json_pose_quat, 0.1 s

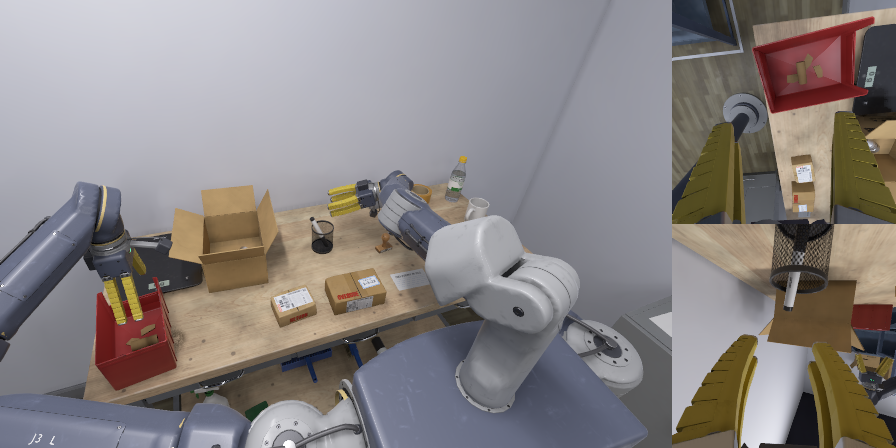R 829 -46 196, 28 90 -34, -95 30 0, 67. L 480 507 258, 0 0 -100, 100 8 0, 110. Camera -131 252 870, 75 -25 -61, -28 -96 5
{"right": {"position": [0.829, -0.046, 0.196], "rotation": [0.462, -0.485, 0.660, 0.339], "gripper": 0.067}, "left": {"position": [0.480, 0.507, 0.258], "rotation": [0.000, 0.678, 0.735, 0.003], "gripper": 0.110}}

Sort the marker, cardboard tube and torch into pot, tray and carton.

{"right": {"position": [0.828, -0.073, 0.231], "rotation": [0.460, -0.488, 0.658, 0.342], "gripper": 0.108}}
